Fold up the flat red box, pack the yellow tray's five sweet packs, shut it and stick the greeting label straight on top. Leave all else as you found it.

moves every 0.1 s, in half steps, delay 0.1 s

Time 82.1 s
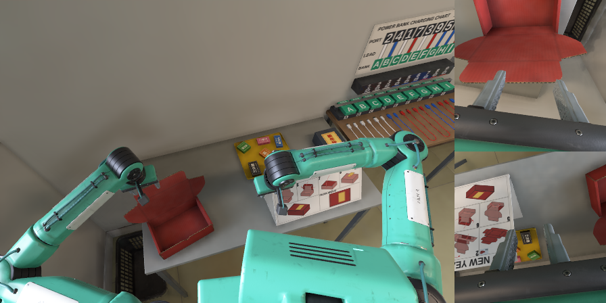C551 R532684356496597522402500478037e628645363 L429684364494597522404500471066e373654291

B531435492
B531435492
B531435492
B530437492
B529440493
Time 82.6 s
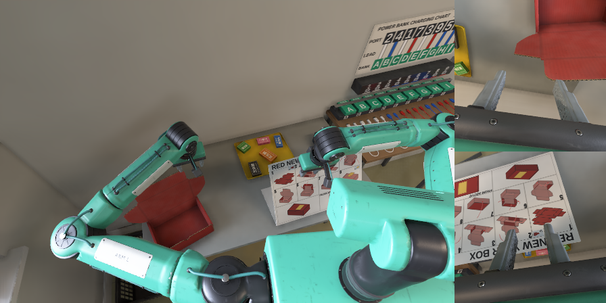C551 R568684374496597522402500481037e664645379 L466684386494597522403500474066e407654314

B527443493
B525447493
B523453494
B520459495
B517465496
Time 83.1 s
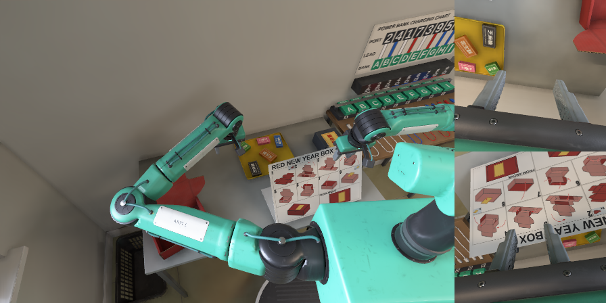C551 R599684388496597522401500483037e693645390 L497683402494597522403500477066e435654331

B513472497
B510480498
B506488498
hold
hold
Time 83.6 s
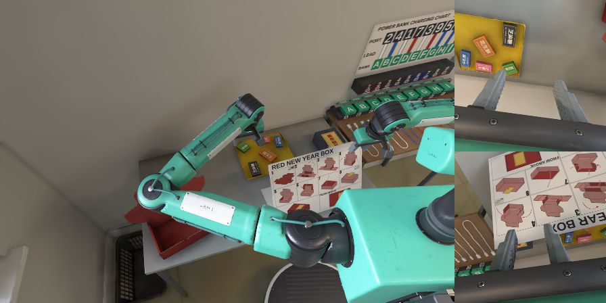C551 R612684394497597522401500484037e704645394 L510683409494597522403500477066e444654337

hold
hold
hold
hold
hold
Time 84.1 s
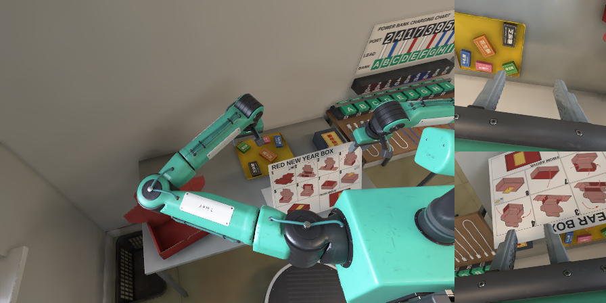C551 R611684394497597522401500484037e704645394 L509684409495597522403500478066e444654338

hold
hold
E509501
E531504
E563508
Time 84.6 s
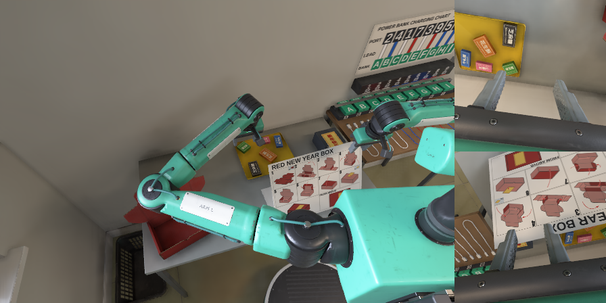C551 R611684394497597522401500484037e704645394 L509684409495597522403500477066e444654337

E597512
E625516
E642518
E646519
E637518
